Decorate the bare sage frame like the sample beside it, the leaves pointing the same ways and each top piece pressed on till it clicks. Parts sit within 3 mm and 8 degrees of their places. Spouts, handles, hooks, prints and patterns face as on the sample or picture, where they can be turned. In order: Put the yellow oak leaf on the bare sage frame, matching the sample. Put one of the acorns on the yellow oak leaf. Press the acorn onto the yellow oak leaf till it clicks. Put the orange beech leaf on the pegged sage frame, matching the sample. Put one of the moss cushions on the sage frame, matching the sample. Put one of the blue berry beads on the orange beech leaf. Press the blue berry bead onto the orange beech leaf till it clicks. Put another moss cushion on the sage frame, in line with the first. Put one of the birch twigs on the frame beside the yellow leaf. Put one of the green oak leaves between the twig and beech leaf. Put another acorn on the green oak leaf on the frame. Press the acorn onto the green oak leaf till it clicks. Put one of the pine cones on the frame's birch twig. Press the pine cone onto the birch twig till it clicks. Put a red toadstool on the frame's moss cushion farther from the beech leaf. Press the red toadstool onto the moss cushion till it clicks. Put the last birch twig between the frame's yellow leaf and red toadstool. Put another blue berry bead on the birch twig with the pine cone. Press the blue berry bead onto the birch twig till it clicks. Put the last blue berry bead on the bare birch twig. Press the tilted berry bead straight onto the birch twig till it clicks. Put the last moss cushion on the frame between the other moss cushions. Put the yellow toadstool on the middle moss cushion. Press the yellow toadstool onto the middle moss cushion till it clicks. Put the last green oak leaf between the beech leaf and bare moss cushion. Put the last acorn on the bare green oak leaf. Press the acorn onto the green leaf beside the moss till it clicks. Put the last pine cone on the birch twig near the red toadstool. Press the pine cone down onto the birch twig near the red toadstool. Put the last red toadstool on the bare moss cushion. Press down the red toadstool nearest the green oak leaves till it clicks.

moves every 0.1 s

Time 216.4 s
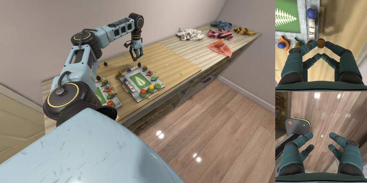C553 R616594206500600500582500443040t518472631i519528631m481528631r481472631e585554137 L499599402500600501437499578015t518516631i519484631m481493628r481507628e448550345 E546553

L542491457i499513495e503496500
L543499456i499513495e507496501
L543504456i499513495
L543507456
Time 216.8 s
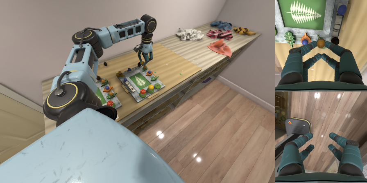C553 R616594206500600500582500443040t518472631i519528631m481528631r481472631e584554137 L515598387499600501437499578015t518515630i519484631m481494628r481507628e450549346 E546553

L543509456
L542509457
L539510460
L531511468
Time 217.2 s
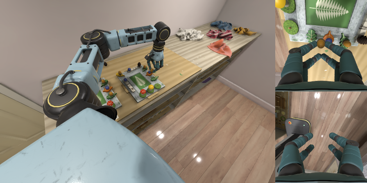C553 R616594206500600500582500443040t518472631i519528631m481528631r481472631e584554137 L529602373499600501437499578015t518515630i519484631m481494628r481507628e457550347 E546553

L522511477
L511508487i499513495
L504503494i499513495
Li499513495
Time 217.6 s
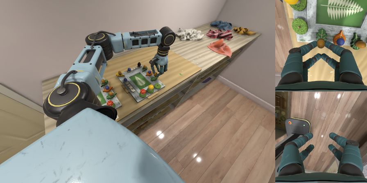C553 R616594206500600500582500443040t518472631i519528631m481528631r481472631e584554137 L534604368499600500437499578015t518515630i519484631m481494628r481507628e460551347 E546553

Li498513495
Li498513495
Li498513495
Li498513495
Li498513495
L498500500i498513495
Li498513495
Li498513495
Li498513495
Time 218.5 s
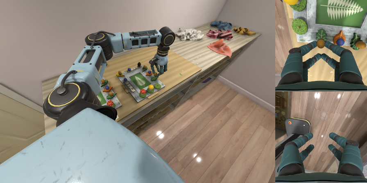C553 R616594206500600500582500443040t518472631i519528631m481528631r481472631e584554137 L534604368500600500437500578015t518515630i519484631m481494628r481507628e460551347 E546553

Li498513495
Li498513495
L500501500i498513495
L500504500i498513495
L500506500i497513495
L499508500i497513495
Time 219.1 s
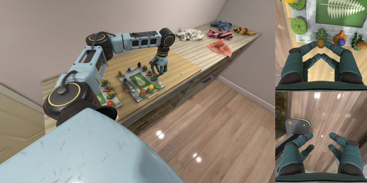C553 R616594206500600500582500443040t518472631i519528631m481528631r481472631e584554137 L534606368500600500437500578015t518515630i519484631m481494628r481507628e460552347 E546553

L499508500i497513495
L499508500i497513495
L499506500i497513495e500499501
Li497513495
